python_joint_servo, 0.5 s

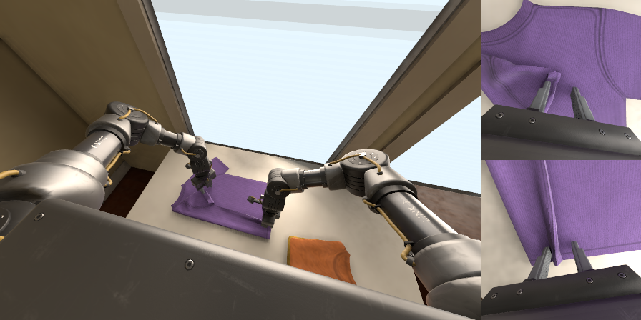R joints 67 2 -120 92 -60 -19 -91, 348 -44 24, -8 0 -100, 100 1 -8, 40. L joints 72 31 -122 91 -51 -15 29, 433 278 24, -5 3 -100, 86 -51 -6, 40. Torso joints 880. Base. Head 14 54. Camera 120 18 785, 56 14 -81, 25 -97 0
right.servo_j([1.169, 0.029, -2.096, 1.598, -1.045, -0.340, -1.589])
right.gripper.move(0.040)
left.servo_j([1.249, 0.547, -2.129, 1.590, -0.899, -0.259, 0.498])
left.gripper.move(0.040)
torso.move(0.880)
base.move(0.000, 0.000, 0.000)
head.move(0.249, 0.950)

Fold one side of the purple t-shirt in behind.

right.servo_j([1.184, 0.027, -2.104, 1.555, -1.019, -0.378, -1.626])
left.servo_j([1.243, 0.519, -2.105, 1.533, -0.863, -0.256, 0.467])
